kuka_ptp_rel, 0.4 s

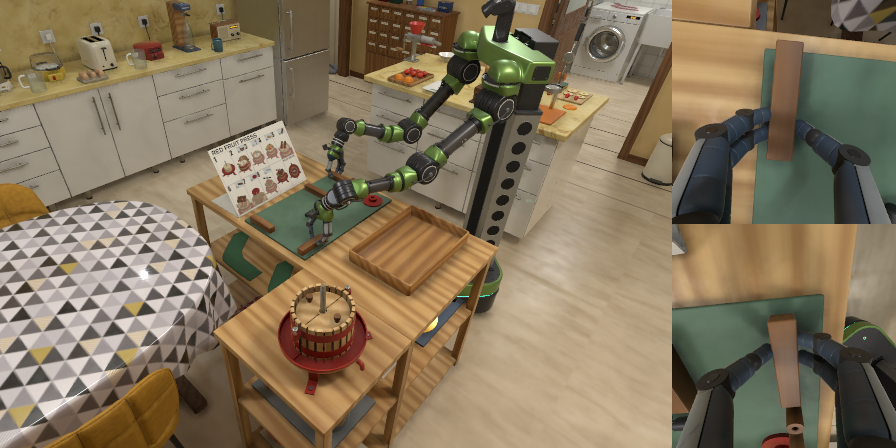R joints -19 36 73 18 -73 153, 691 21 801, 0 0 -100, -70 -72 0, 22, tips 0 -19 145, 12 20 147, -12 20 146. L joints 26 51 43 34 -65 96, 782 512 799, 24 24 -94, 72 -70 0, 22, tips 0 18 145, 12 -21 146, -12 -21 146. Torso joints 490. Base. Camera 781 1803 1844, -5 -80 -60, -100 4 2

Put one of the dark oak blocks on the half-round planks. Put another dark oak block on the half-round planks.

R: PTP_REL {A1 -0.03, A2 0.69, A3 2.59, A4 -0.30, A5 -3.10, A6 1.06}
R: GRIP(6.6)
R: SET_thumb({thumb_x 0.0, thumb_y 2.9, thumb_z -1.7})
R: SET_index({index_x 0.0, index_y -3.7, index_z -1.6})
R: SET_middle({middle_x 0.0, middle_y -3.6, middle_z -1.7})
L: PTP_REL {A1 -0.04, A2 -0.42, A3 4.39, A4 -0.96, A5 -3.25, A6 2.43}
L: GRIP(6.9)
L: SET_thumb({thumb_x 0.0, thumb_y 0.7, thumb_z 1.5})
L: SET_index({index_x 0.0, index_y 1.1, index_z -0.6})
